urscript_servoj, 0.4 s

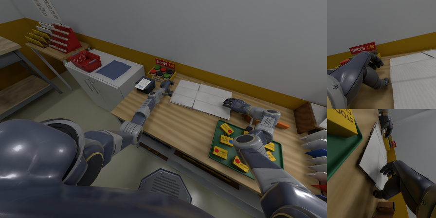R joints 14 53 43 27 30 -73 -140, 690 -294 25, 62 8 -78, 19 95 24, 62, tips 15 8 125, 21 86 126, 4 85 125, -12 86 122, -28 88 110. L joints 5 39 -9 34 113 -12 -85, 758 150 29, 58 -40 -71, -81 -18 -56, 44, tips 16 -19 124, 21 -78 125, 4 -78 125, -12 -79 122, -27 -80 110. Torso joints 654. Base. Head 17 54. Camera 104 21 655, 56 17 -81, 30 -96 0
servoj([0.2469, 0.9280, 0.7442, 0.4733, 0.5292, -1.2772, -2.4456]) # right
rq_move(89) # right
set_thumb([0.015, 0.008, 0.125]) # right
set_index([0.021, 0.086, 0.126]) # right
set_middle([0.004, 0.085, 0.125]) # right
set_ring([-0.012, 0.086, 0.122]) # right
set_little([-0.028, 0.088, 0.110]) # right
servoj([0.0883, 0.6834, -0.1561, 0.5871, 1.9732, -0.2181, -1.4749]) # left
rq_move(138) # left
set_thumb([0.016, -0.019, 0.124]) # left
set_index([0.021, -0.078, 0.125]) # left
set_middle([0.004, -0.078, 0.125]) # left
set_ring([-0.012, -0.079, 0.122]) # left
set_little([-0.027, -0.080, 0.110]) # left
set_torso([0.654])
set_base([0.000, 0.000, 0.0000])
set_head([0.2996, 0.9453])

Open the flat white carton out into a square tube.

servoj([0.2535, 0.9342, 0.7424, 0.4525, 0.5278, -1.2666, -2.4521]) # right
set_middle([0.004, 0.086, 0.125]) # right
set_little([-0.027, 0.088, 0.110]) # right
servoj([0.0742, 0.6895, -0.1218, 0.5622, 1.9910, -0.2279, -1.5219]) # left
rq_move(121) # left
set_thumb([0.013, -0.012, 0.125]) # left
set_ring([-0.012, -0.078, 0.122]) # left
set_base([0.000, 0.000, -0.0002])
